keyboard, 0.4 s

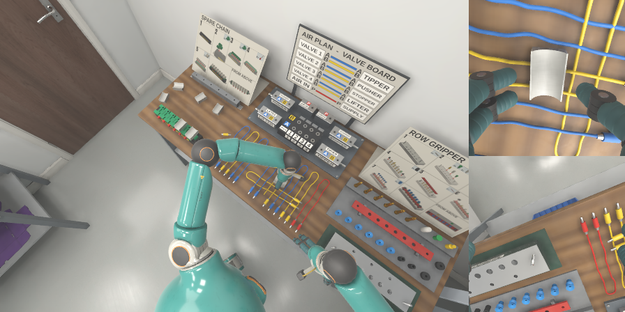R 206 817 -48, 0 100 0, -51 0 86, 126, tips 0 -75 146, 12 74 147, -12 74 147. L 155 991 268, 0 100 -1, -51 -1 -86, 53, tips 0 35 145, 12 -35 146, -12 -34 146. Base. Camera 1905, -5 93 36, 100 6 0

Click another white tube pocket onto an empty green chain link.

L> d1 f5
